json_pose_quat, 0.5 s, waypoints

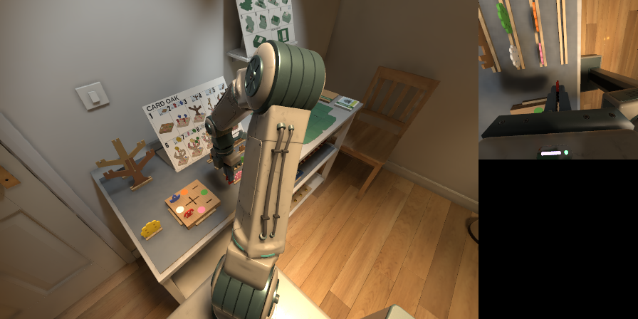R 368 -235 97, -17 -1 -99, -99 -1 17, 3. Base. Camera -18 93 684, 51 -50 -70, -70 -71 0
{"arm": {"position": [0.368, -0.235, 0.097], "rotation": [0.062, 0.707, -0.702, -0.059], "gripper": 0.003}, "base": [0.000, 0.000, 0.000]}

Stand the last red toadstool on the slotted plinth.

{"arm": {"position": [0.383, -0.142, 0.083], "rotation": [0.083, 0.705, -0.700, -0.083], "gripper": 0.000}}
